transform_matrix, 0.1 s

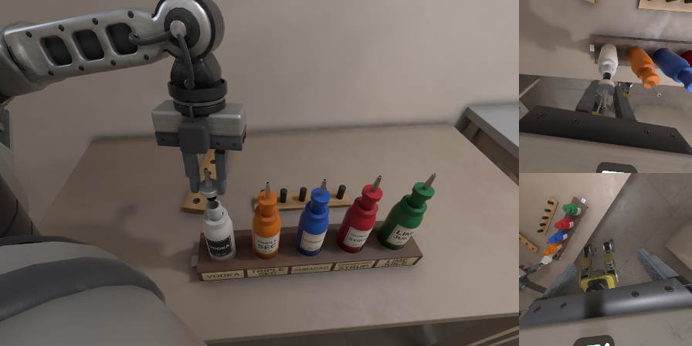R 371 -159 1302, 0 0 -100, 0 -100 0, 110. L 270 263 1023, -18 -10 -98, 51 -86 -1, 30. Base. Head 36 45. Camera 106 48 1306, 57 42 -71, 59 -81 0
right matrix: 1.000 0.000 0.000 0.371 0.000 -1.000 0.000 -0.159 0.000 0.000 -1.000 1.302; gripper: 0.110
left matrix: 0.840 0.513 -0.177 0.270 0.503 -0.859 -0.100 0.263 -0.204 -0.005 -0.979 1.023; gripper: 0.030
base: 0.000 0.000 0.000
head: 0.629 0.785

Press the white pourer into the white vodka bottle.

right matrix: 1.000 0.000 0.000 0.371 0.000 -1.000 0.001 -0.159 0.000 -0.001 -1.000 1.302
left matrix: 0.839 0.514 -0.178 0.270 0.503 -0.858 -0.104 0.262 -0.207 -0.002 -0.978 1.013; gripper: 0.000
head: 0.627 0.784
